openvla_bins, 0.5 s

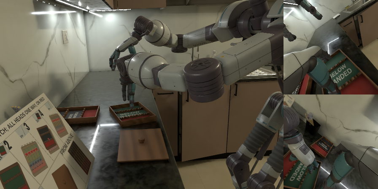R -90 -157 1342, 4 96 28, -98 9 -18, 119, tips 21 -14 152, 30 130 154, 6 130 155. L -68 37 1282, 2 96 29, 25 27 -93, 116, tips 22 11 153, 34 -126 154, 9 -127 154. Base. Camera 1284, -4 -96 -28

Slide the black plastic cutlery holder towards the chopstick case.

128 128 128 128 128 128 255 128 128 128 128 128 128 128 128 128 127 109 123 128 128 128 248 128 128 128 128 128 128 128 128 128 128 128 128
